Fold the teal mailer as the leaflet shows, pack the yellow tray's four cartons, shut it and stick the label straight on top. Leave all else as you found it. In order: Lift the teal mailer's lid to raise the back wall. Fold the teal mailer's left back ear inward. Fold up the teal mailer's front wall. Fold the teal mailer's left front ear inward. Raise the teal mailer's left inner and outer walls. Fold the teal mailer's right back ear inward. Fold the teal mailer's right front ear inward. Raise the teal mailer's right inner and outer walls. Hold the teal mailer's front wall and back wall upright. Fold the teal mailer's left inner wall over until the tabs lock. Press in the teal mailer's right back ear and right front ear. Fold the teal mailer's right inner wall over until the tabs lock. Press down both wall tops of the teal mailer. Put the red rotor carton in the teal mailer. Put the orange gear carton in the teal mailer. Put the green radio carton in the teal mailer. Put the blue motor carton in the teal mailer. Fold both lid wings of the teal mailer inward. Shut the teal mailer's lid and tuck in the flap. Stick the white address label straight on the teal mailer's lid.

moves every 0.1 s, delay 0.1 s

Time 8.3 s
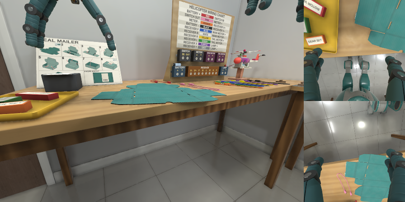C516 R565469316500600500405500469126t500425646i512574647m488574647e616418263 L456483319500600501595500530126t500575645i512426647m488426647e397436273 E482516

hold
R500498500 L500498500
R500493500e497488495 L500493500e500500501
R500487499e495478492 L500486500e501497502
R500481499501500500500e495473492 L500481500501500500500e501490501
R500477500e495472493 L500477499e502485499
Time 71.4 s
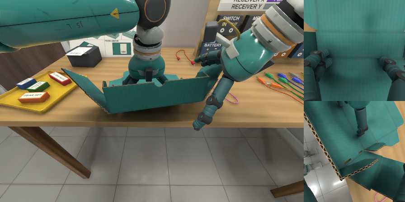C542 R527540306463587532524476594126t500398626i512602629m488601629e613502252 L494554321496599514598501518100t500561646i512442647m488446648e430498280 E500542

R505498487499494501500 L502493494488491496500
R505499487500494500500 L502492491492494497500t500499500m500498499
R504499489500495500500 L502496491495497499500
L501504495m500499500
L500510498
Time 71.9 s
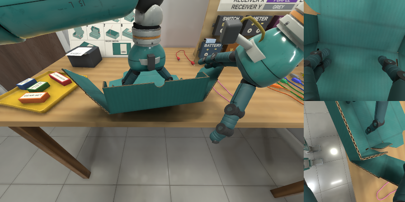C542 R529538300459587529516476596126t500398626i512602629m488601629e618500249 L496551317499600500596500528099t500559645i512442647m488443646e431498280 E500542

L499512500
L500511500
L500510500
L500511500
L500511500
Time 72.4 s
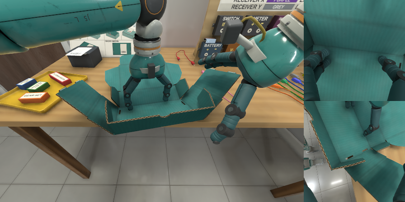C542 R529538300459587528516476596126t500398626i512602629m488601629e618499249 L495557317499600500596501528100t500559645i512442647m488442646e431500279 E500542

L500509500
hold
hold
hold
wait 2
R500502499
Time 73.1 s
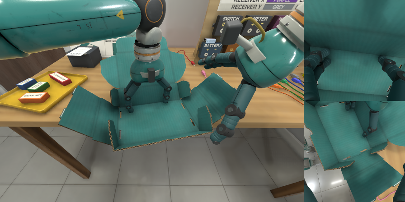C542 R529539300459587528516477596126t500398626i512602629m488601629e618500249 L495558317500600500596500528100t500559645i512442646m488442646e432501278 E500542

hold
R500501499
hold
hold
R497500509500505500500 L500501503
R494500518500510500500 L501500507499501500500
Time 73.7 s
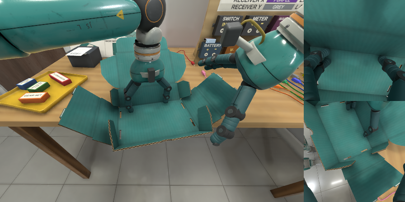C542 R529539300460587529517477596126t500398626i512602629m488601629e617500249 L495558317500600500596500528100t500559645i512442646m488442646e432501279 E500542

R493501521500512500500 L501500513500503500500
R495501520500511499500 L501500517500505500500
R497502513500507499500 L501500518500506500500
R499502506 L501500518500506500500
R500503502 L501500519500506500500
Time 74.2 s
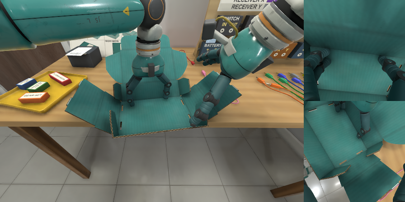C542 R527540309466587535533476591126t500398626i512602629m488601629e611503254 L496558325500600500598500520100t500559645i512442646m488442646e437497281 E500542

R500503502 L501501519500505500500
R500504503 L500501518500505500500
R500504503 L501500516501506500500
R500503502 L500498505502503500500
R500503502 L500497491504501501500
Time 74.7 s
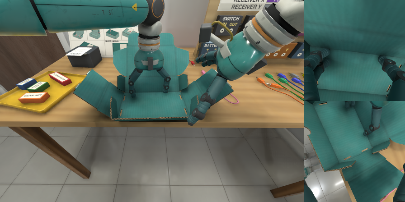C542 R526541311466587535533476591126t500398626i512602629m488601629e610504254 L496558334499600500600501510100t500559645i512442646m488442646e442493283 E500542

R500503502 L499498480509500502500e476513494
R500503502 L498499475514500503500e472517492
L498501475515500503500
R500500501 L499504478513500503500
L500508487508500502500
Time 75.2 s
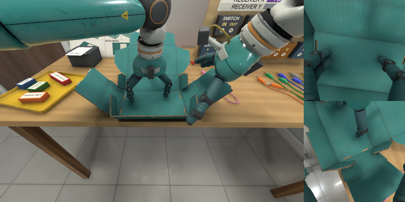C542 R527542311466587535533477591126t500398626i512602629m488601629e610504254 L496557325496598519599502510100t500559645i512442646m488442646e432499280 E500542

L500512496
L499513499
hold
Lm500501501
hold
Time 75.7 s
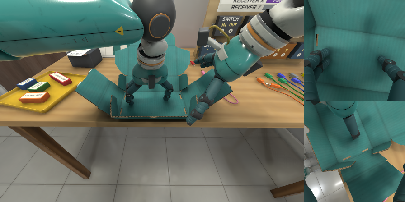C542 R526542312466587535533476591126t500398626i512602629m488601629e610504254 L496558322495596527599502510100t500558645i512442646m488441646e429500279 E500542

Lm500502502
Lt500501501
R500498502
R500497503
hold
Lt500502500m500503501
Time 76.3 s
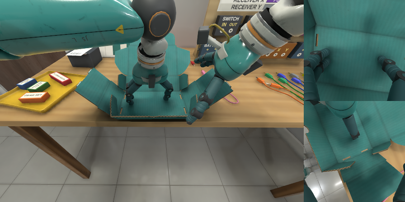C542 R526542312466587535533476591126t500398626i512602629m488601629e610504255 L496558322495596527599502510100t500559646i512442646m488441646e430500279 E500542

Lm500503502
hold
R500504502500500501500
R501516503501502504500
R500525505500503506500 L499513499
R498520510495501510500 Lm500503501
R496512515491498513500
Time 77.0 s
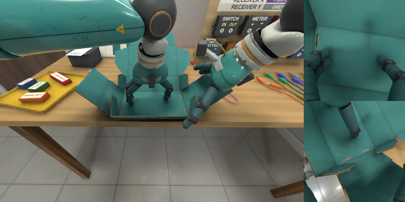C542 R526550314459585533537482591126t500398626i512602629m488601629e610508251 L496558322495596527599503510100t500559645i512442646m488442647e430500279 E500542

R496508517490497514500
R496507517490496514500
R495507514491496513500
R495508513493496513500
R495509512494497513500
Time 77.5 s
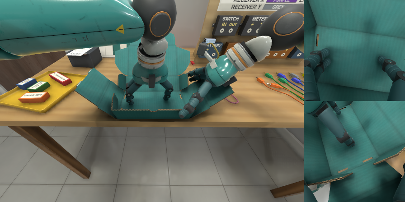C542 R523553321436575515531508595126t500397625i512602629m488601629e605510254 L496558322495596527599503510100t500559645i512442646m488442647e430500279 E500542

R495509511495497512500t500501500
R497507509499498506500t500502501e492503503
R499506508503500501500e498500501
R500507506505501498500 Lt500502501
R500509502505500498500
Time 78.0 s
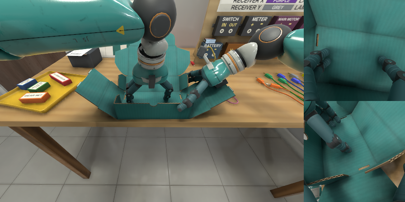C542 R521555325427568511527514595126t500398625i512602629m488601629e602512255 L496558323495596527599503510100t500559645i512442646m488442647e430500279 E500542

Lm500504501
Lt500502500
hold
hold
Ri500492506
Ri500480514
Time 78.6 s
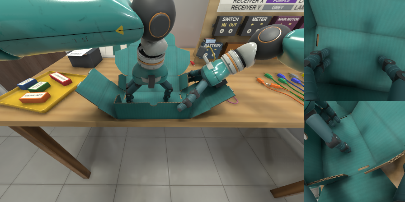C542 R521555325427568510527514595126t500398625i512602629m488601629e602512256 L496558323495596527599502510100t500559646i512442646m488442646e430500279 E500542

Ri500477514
Ri500477512
Ri500476511
Ri500475510 Lt500502499
Ri500475508
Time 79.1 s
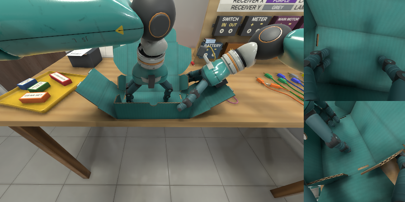C542 R521555325428568511528514595126t500398625i512580643m488601629e602512255 L496558323495596527599502510100t500559646i512442646m488442646e430500279 E500542

Ri500475507
Ri500474505
Ri500476504
hold
Lt500501501
